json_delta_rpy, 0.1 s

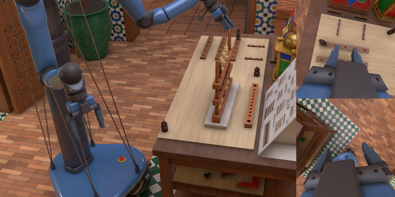R 417 -358 968, 27 -11 -96, -39 -92 0, 94. L 522 626 981, 59 17 -79, 29 -96 1, 39. Base. Camera 1334 -1190 1890, -50 66 -55, 83 56 -8

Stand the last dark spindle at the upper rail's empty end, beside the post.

{"left": {"position": {"x": -5.5, "y": 21.6, "z": -8.6}, "rotation": {"roll": 0.2, "pitch": -0.3, "yaw": -0.1}}}
